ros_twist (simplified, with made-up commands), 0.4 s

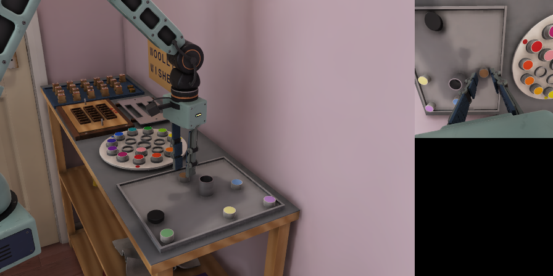R 494 -57 54, 0 1 -100, 0 100 1, 36. Camera -102 -724 568, 64 63 -44, 71 -70 3

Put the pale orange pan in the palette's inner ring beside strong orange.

twist: {linear: {x: 0.002, y: 0.000, z: -0.004}, angular: {x: 0.00, y: 0.00, z: 0.00}}
gripper: {position: 0.036}
